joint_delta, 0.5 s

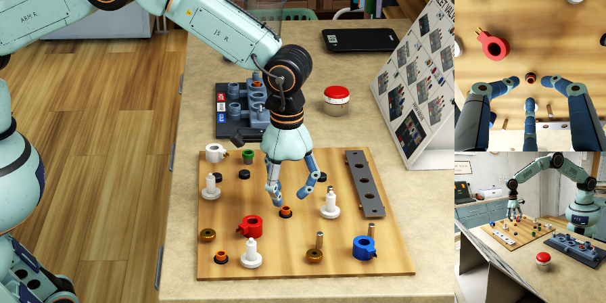R joints 37 51 63 5 61 -80, 503 -391 923, 0 0 -100, 76 65 0, 42, tips 0 -29 147, 25 15 147, -25 14 146. Torso joints 287. Base. Camera 38 -1484 1697, 26 82 -50, 95 -31 -2

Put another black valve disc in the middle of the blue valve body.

R498514499501486501491t500505500i496498500m504498500
